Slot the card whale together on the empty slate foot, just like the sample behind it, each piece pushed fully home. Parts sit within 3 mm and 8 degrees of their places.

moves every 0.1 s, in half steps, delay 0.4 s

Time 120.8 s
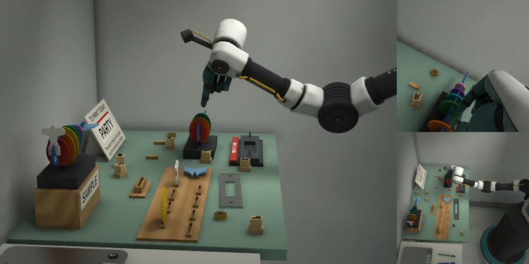C515 R499587671475597506503495600004t515533625i516560626m506543574r490541565l479540559e580583635

R480494387498458499500
R478496386500458500500
R478496386500456500500
R480500387498456499500
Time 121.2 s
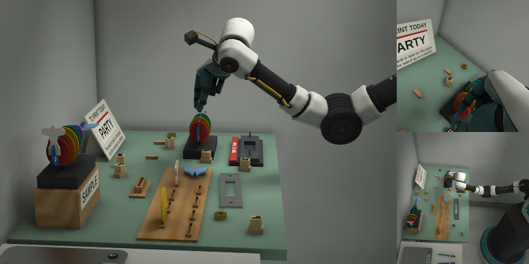C515 R495586646476597497471496596004t515533625i516560626m506543574r490540566l478539560e579588622

R479500389498458499500
R480502387498458499500
R478502388500458500500
R478504386498456499500
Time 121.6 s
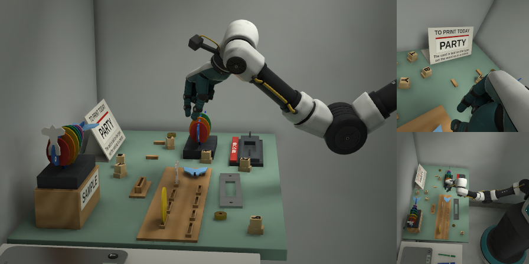C515 R491586627477597491448496585004t515533625i516560626m506543574r490540566l478539560e578590612

R479506389499458497500
R480506387499458497500
R478508386500458500500
R478510386497456501500
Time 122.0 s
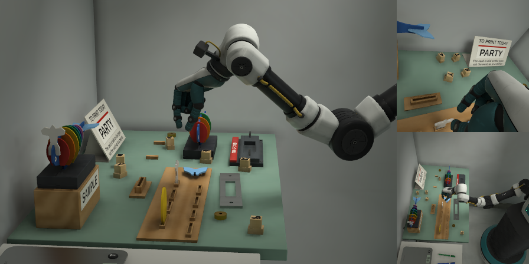C515 R487587605482597485426497567004t515533625i516560626m506543574r490540566l478539560e578590599

R479514389498458499500
R480518393498458499500
R482522400500462500500
R485526423500468500500
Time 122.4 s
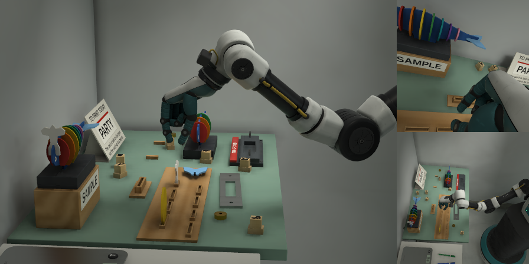C515 R482589583488597480410498544004t515533625i516560626m506543574r490540566l478539560e577587588

R491526446498476499500
R497516473497486501500
R501506490
hold
